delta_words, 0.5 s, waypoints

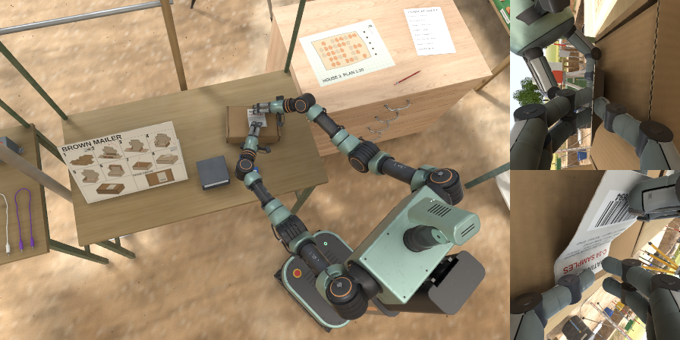R 101 1512 787, -75 64 16, -65 -71 -25, 7, tips 0 -9 143, 12 15 146, -12 15 146. L 96 1498 705, 23 28 93, 1 96 -29, 0, tips 0 7 146, 12 -8 146, -12 -7 147. Base. Camera 1601, 6 95 32, 100 -6 0

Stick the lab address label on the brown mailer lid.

R down 7 near 1 tipaway 0 open 20t500479506i500500500m500500500 L left 1 up 8 away 3 tipaway 0 open 8t500506500i500494500m500494500 B500500500
